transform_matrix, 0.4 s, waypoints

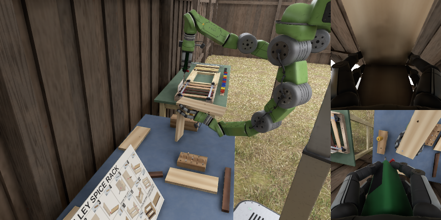R 623 115 467, 14 -7 -99, -59 79 -14, 18, tips 19 -16 145, 18 18 145, -18 18 145, -18 -18 145. L 568 178 250, 90 24 37, -25 97 -1, 93, tips 18 54 147, 18 -55 147, -18 -55 147, -18 54 147. Base. Camera -143 1146 790, 60 -67 -43, -74 -67 3
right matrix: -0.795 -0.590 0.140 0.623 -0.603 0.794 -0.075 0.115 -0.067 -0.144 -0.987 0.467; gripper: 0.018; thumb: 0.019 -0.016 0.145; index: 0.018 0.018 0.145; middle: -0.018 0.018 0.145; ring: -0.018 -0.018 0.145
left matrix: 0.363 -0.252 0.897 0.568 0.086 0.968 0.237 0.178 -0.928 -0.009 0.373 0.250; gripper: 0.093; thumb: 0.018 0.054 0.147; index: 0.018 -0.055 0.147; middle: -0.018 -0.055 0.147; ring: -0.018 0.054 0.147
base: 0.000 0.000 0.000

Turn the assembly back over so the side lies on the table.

right matrix: -0.858 -0.431 0.280 0.651 -0.478 0.869 -0.125 0.005 -0.189 -0.241 -0.952 0.475; gripper: 0.003; thumb: 0.018 0.013 0.128; index: 0.018 -0.024 0.119; middle: -0.018 -0.024 0.119; ring: -0.014 0.023 0.120
left matrix: 0.358 -0.211 0.910 0.561 -0.204 0.933 0.297 0.187 -0.911 -0.292 0.290 0.267; gripper: 0.078; thumb: 0.018 0.007 0.137; index: 0.018 0.013 0.126; middle: -0.018 0.013 0.125; ring: -0.018 -0.013 0.125
